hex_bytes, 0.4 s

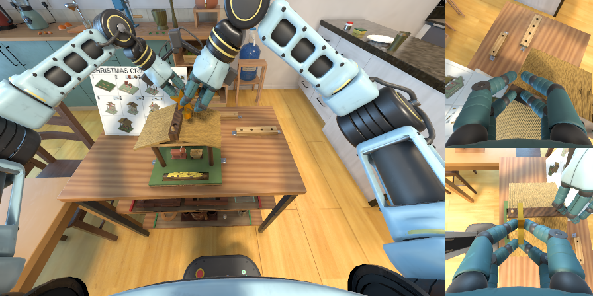R -78 221 331, -54 84 3, 0 -3 100, 2, tips 19 -7 131, 19 12 131, -19 4 130, -19 -6 130. L -132 278 471, 48 84 25, 45 0 -89, 5, tips 19 10 131, 19 -11 131, -19 -12 131, -19 11 131. Base. Head -2 50. Camera 538, 0 77 64, 100 0 0

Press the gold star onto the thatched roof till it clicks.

8E97639558208027DFFFF8008008008008008008008008008008008007FC7FE7FE800800800F45800800800800800800800800800800800800800800800800800
